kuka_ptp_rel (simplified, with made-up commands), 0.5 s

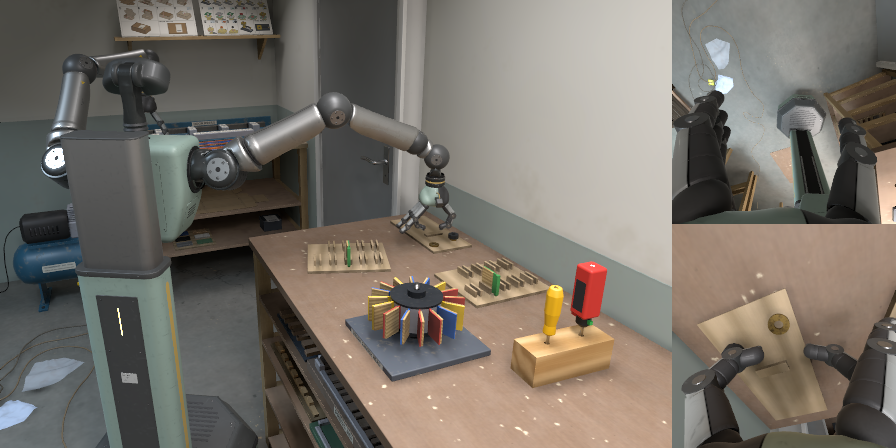R joints -17 124 -52 63 -29 57 -15, 258 -835 59, 0 1 -100, -20 98 1, 41, tips 0 -31 129, 23 100 132, 0 28 130, -23 102 130. L joints 141 12 -143 65 -84 59 -148, 606 235 277, 1 0 -100, 0 -100 0, 126, tips 0 76 145, 23 -74 147, 0 -74 147, -23 -74 147. Torso joints 632. Base. Camera -1366 -728 678, 93 11 -35, 12 -99 -1

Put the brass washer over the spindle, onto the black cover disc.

R: PTP_REL {A1 -1.59, A2 -3.62, A3 0.49, A4 -1.78, A5 1.28, A6 -1.86, A7 -0.27}
R: GRIP(41.7)
